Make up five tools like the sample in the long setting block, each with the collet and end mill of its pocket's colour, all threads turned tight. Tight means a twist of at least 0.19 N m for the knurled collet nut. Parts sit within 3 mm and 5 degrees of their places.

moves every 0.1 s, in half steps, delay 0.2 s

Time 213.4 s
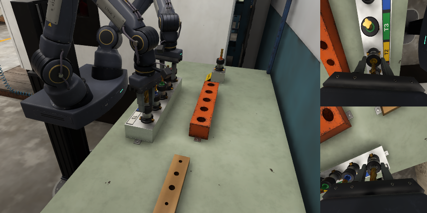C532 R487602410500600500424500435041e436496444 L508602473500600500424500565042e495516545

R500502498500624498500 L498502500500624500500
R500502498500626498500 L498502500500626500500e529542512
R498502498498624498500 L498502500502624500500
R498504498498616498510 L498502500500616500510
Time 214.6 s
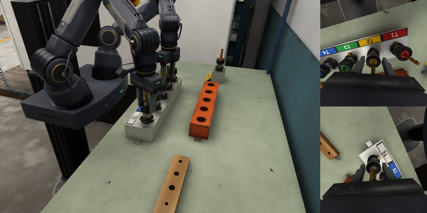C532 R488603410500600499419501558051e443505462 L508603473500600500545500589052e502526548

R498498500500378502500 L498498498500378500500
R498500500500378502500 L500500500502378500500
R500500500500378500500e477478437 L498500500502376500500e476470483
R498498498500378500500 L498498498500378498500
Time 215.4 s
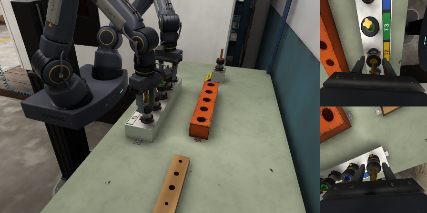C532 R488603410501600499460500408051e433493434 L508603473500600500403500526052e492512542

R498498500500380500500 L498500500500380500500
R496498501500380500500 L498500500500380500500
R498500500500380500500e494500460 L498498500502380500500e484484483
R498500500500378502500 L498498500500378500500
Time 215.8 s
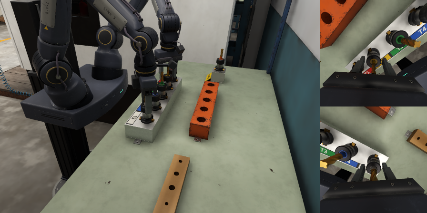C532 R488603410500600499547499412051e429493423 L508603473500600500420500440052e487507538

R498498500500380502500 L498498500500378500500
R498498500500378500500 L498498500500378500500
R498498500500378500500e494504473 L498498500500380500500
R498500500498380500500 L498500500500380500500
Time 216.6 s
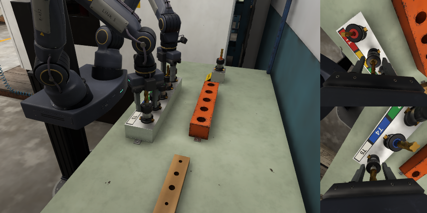C532 R488603410500600499577500563051e427494410 L508603473499600500575501434052e479500531

hold
R498500500500500500500
L498498500
R498498500500500500460 L498498500500500500460
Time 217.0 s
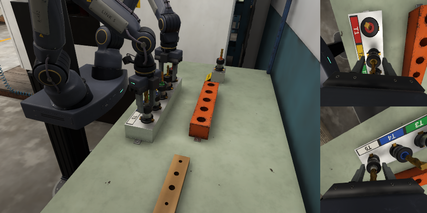C532 R488603410500600499561500579051e427494409 L508603473500600500588501452052e479500530

R498498500500500500460 L498498500500500500460
R498498502500500500460 L498498500500500500460
hold
L498500500500500500460
R498500500500500500460 L498500500500502500490
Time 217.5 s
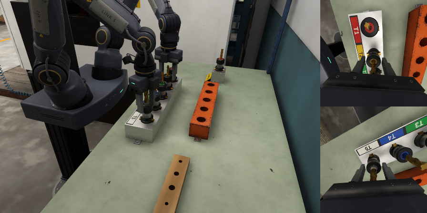C532 R488603410500600499561500579041e427494409 L508603473499600501588501452041e479500530

R498500500500510500500 L498500500500510500490
R498500500500550500500 L498500500500550500490
R498500500500594500500e507496525 L498500500500594500500
R498500500500618498500 L498500500500618500500
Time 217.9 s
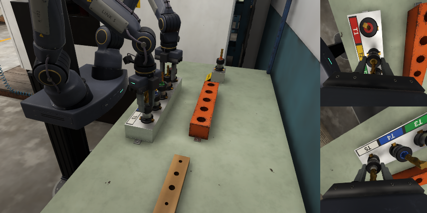C532 R488603410500600499572500570041e427494410 L508603473500600501580501440041e479501531

R498500500500620498500 L498500500500620500500
R498500500500622498500 L498500502498622500500
R498500500500622498500e512496536 L498502502498622502500e524518519
R498502500500620498500 L498502500500620502500
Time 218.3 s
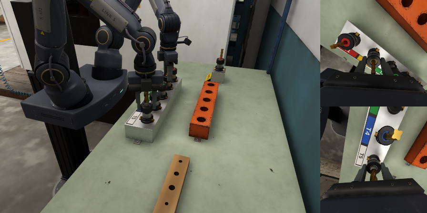C532 R488603410500600499599500489041e428493416 L508603473500600500504500400041e483503534

R498502500500622498500 L498502500500622500500
R498502500500622498500 L498502500500622500500e524524519
R498502500500620498500e514502548 L498502502500620502500
R498502500500620498500 L498502502500620502500
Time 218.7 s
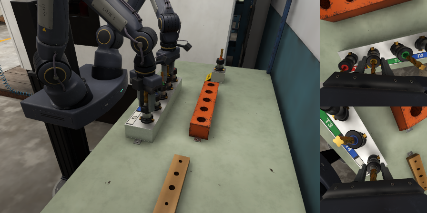C532 R487603410500600500553500415041e430493424 L508603473500600501425501434041e487507538

R498502500500622498500 L498502502500622502500
R498502500500624500500e519510559 L498502502500624502500
R498502500498622500500 L498502502500622502500
R498502500498622500500 L498502502500622500500e530534518
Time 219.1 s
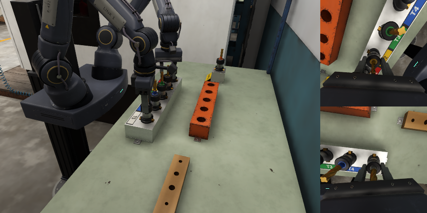C532 R488603410500600500468500405041e433494435 L508603472500600500401500517041e492512542

R498502500498622498500 L498502502500622500500
R498502500498622498500 L498502502502622502500
R498502500498620500500e527532570 L498502502502622502500
R498500500500620500500 L498502502500622500500
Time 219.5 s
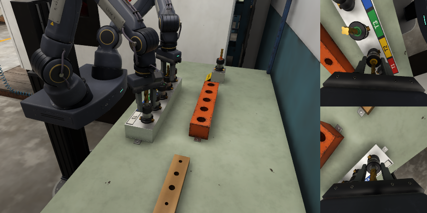C532 R488603410501600499406500467041e437497448 L508603472500600500452500588041e497518546

R498500500500624500500 L498502502500624500500e527542513
R498500500500622500500 L498502502502622500500
R498500500500614498510e533544559 L498502502502614500510
R498500500500570498500 L498500502502572500500
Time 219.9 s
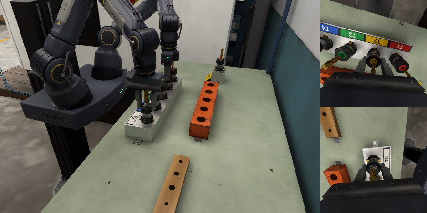C532 R488603410500600499415500552041e443505461 L508603473500600500538501592041e502526549

R498500500500528500500
L498500502502504500500
L498500500
hold
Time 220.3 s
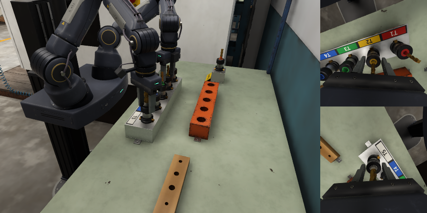C532 R488603410500600500436500577051e446509466 L508603473500600500565500576051e504529549

R498500498500490500500 L498500498500492500500
R498500498500450500500 L498498498500450500500e495490495
R498500498500406500500 L498498498502406500500
R496498499500382500500 L498498498502382498500
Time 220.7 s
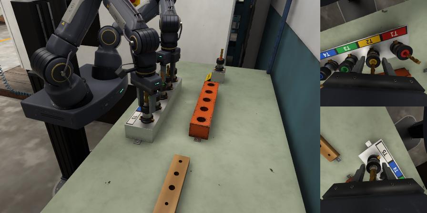C532 R488603410500600499425500566051e445507464 L508603473499600500554500584051e504528549

R498498498500376500500 L498498500500376498500e475464489
R498498500500378500500 L496498501500376500500
R498498500498378500500 L498500500500378500500
R498500500498378500500e479478441 L498498498500378500500e478470484
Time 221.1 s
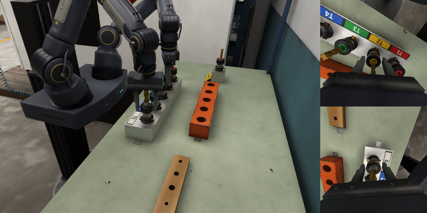C532 R488603410500600500401500485051e439498451 L508603473500600500470499595051e499520546

R498500500500378502500 L498498498500378500500
R498498500500378502500 L498498500500376500500
R498498498500380500500e482488442 L498498500502378500500
R498498498500376500500 L498498500502376500500
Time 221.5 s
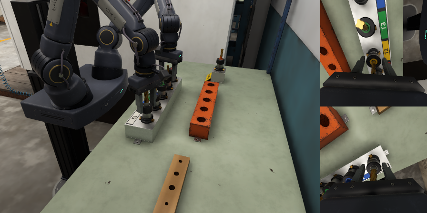C532 R488603410500600499449499414051e434494437 L508603473499600500407499537051e493513543

R498500500498376500500 L498498500500376498500e480480484
R498498500498378500500 L498500500500378498500
R496498501500378502500 L498500500500378500500
R498498500500380502500e494502460 L498498500500378500500
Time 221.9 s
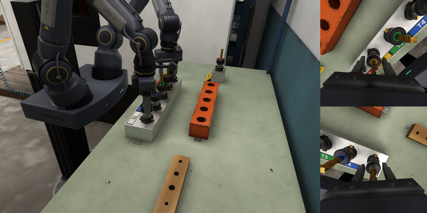C532 R488603410501600499537499407051e430493426 L508603473500600500413500450051e489508539

R498500500500380500500 L498498500500378500500
R498500502500378500500 L498498502500378500500
R498498500500378500500 L498498500500378500500
R498498500498378500500e497504474 L498498500500378500500e487488484
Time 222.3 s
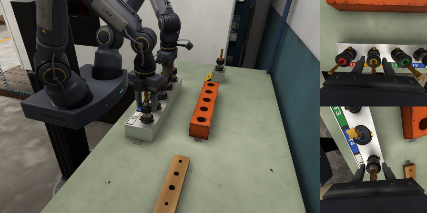C532 R487603410500600499595499470051e429493417 L508603473500600500485500401051e484504535

R498498500498378500500 L498500500500378500500
R498500502500378502500 L498500500502378500500
R498500500500388502500 L498498500502388500500
R498498500500428500500 L498498500500428498500
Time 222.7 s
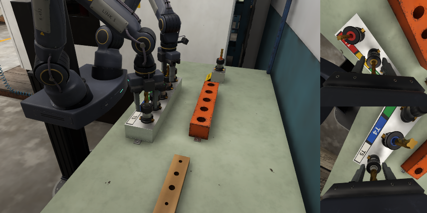C532 R488603410500600499583500556051e427494411 L508603473499600501568501426051e480501531

R498498500500474500500 L498498500500474498500
L498500502500496500500
hold
R498498500500502500460 L498500500500500500460
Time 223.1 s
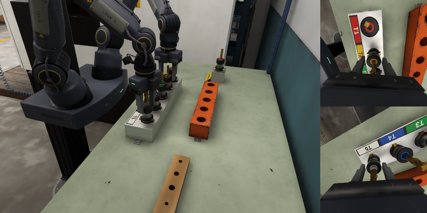C532 R488603410500600499561501579051e427494409 L508603473500600501588500452051e478500530

R498498500500500498460 L498498500500500500460
R498498502500500498460 L498498500500502500460
R498500502500500500460 L498498502500502500460
R498500500500500500490 L498498500500500500490
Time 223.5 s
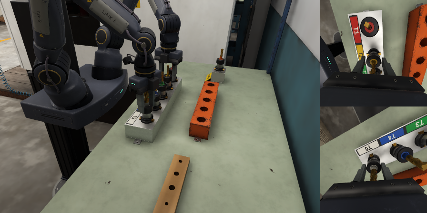C532 R488603410501600499561500579042e427494409 L508603473499600501588501452042e479500530

R498500500500500500490 L498498500500500500490
R498500500500508500490 L498498500500508500490
R498500500500550500500 L498498500500550500500
R498500500500596500500e507496525 L498500500500594500500e518512519
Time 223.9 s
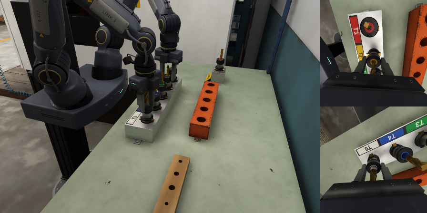C532 R488603410500600499563501578041e427494409 L508603473500600501587501450041e479500530

R498500500502618498500 L498500500498618500500
R498500500500622498500 L498500500498622500500
R498500500500622498500e509496533 L498500500500622500500
R498502500500624498500 L498500500500624500500
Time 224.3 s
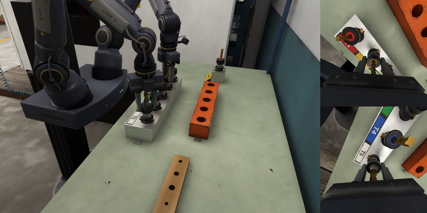C532 R487603410500600499599500512041e428494414 L508603473500600500527500404041e482503533

R498502500500624498500 L498500500498624502500e525520521
R498502500500624498500 L498500500500624502500
R500502500500620498500e511500545 L498500502500620502500
R500502500499622496500 L496500503500622500500
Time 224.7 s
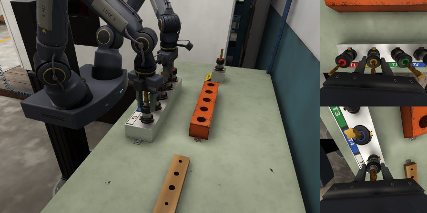C532 R487603410499600500571500430041e430493421 L508603473500600501442500419041e487506537

R500502500497622496500 L498500502500622500500e525526521
R500502500498622498500 L498500502500622502500
R500502500498620498500e521508561 L498500502500622502500
R500502498498624498500 L498500502500624502500
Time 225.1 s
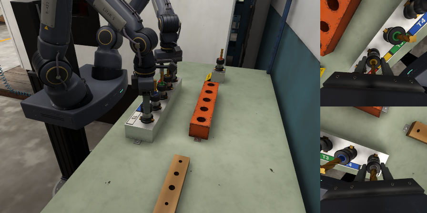C532 R487603410500600500491500400041e432493431 L508604473500600500400500493041e491511541

R500502498498622500500 L498500502500620500500
R498502498498622500500 L498500502500622500500e528534517
R498502498498620500500e527526572 L498500502502622500500
R498502498498620500500 L498500502502620502500
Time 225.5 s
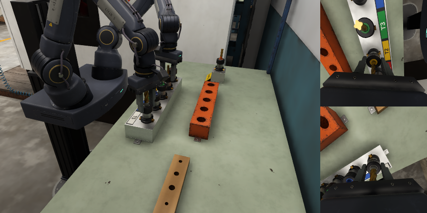C532 R487603410500600500416500446041e436496444 L508604473500600500434500575041e496517545

R498502498498624500500 L498500502500624502500
R498502498500626500500 L498500502500624500500
R498502498500622500500e534544564 L498500502502622500500e527540511
R498502498500612500510 L498500502502614500510
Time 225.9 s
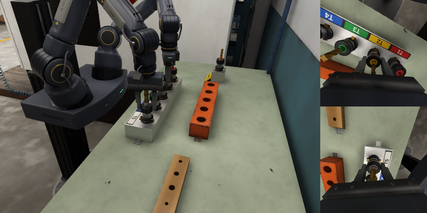C532 R488603410500600500405500532041e442502458 L508604473500600499517501599041e501524548

R498500498498572500500 L498500502502572500500
R498500498498526500500 L498500500502526500500
hold
R496502499500500500500
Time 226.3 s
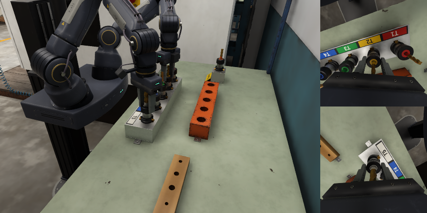C532 R488603410500600499435501576051e446508466 L508604473500600500566500576044e504530549

hold
R498500500500492500500 L496498501500492500500
R498498500500450500500 L498498500500450500500
R498498500500404500500 L498500500500404500500e484472491
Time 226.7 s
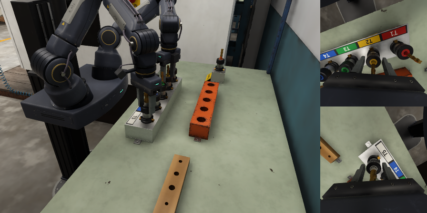C532 R488604410500600499434501575051e446508465 L508604473500600500564500577051e504529549

R496498499500384500500 L497498496500384500500
R498500498500378502500e476464442 L498498498500378500500e479466488
R498500498500378502500 L498498500502378500500
R498498500500378500500 L498500500502376500500
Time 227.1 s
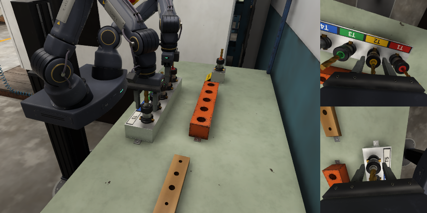C532 R487604410500600499400500507051e440501454 L508604473499600500492500600051e500522547

R498498500500378500500 L498498498500378498500e478470484
R498498500500380500500 L498498498500380498500
R498498500500378500500e484486444 L498498500500378500500
R498498498498376502500 L498498500500376500500
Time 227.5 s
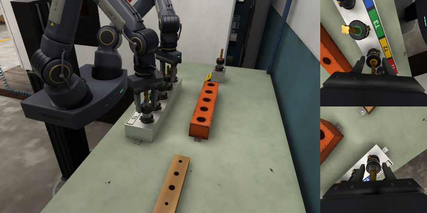C532 R488604410500600499431500427051e435495440 L508604473500600500418500557051e495515544

R498500500498378502500 L498498500500378500500
R498500500500380500500 L498500500500378500500e480480484
R498498500500378500500 L498498500500378500500
R498498500500380500500 L498498500502378500500
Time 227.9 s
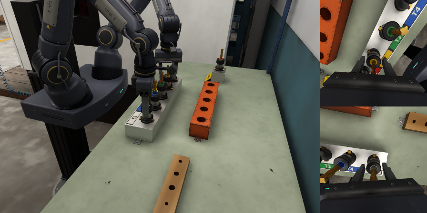C532 R488604410500600499515499401051e432493429 L508604473500600500405500470051e490510540

R498498500500380502500e494500460 L498498500502378500500
R498500500500376502500 L498500500500376500500
R498498500500380500500 L498498502500380500500
R498498500500378500500 L498498500500378500500e485486485
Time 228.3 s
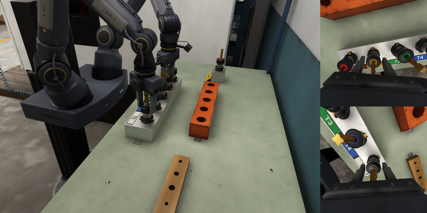C532 R488604410500600499586500450051e430493419 L508604473500600501463500407051e485505536

R498498500500378500500 L498498500500378498500
R498500500500380500500 L498500500500378498500
R498500500498380500500e496504480 L498500500500380500500
R498498500498386500500 L498498500500386500500
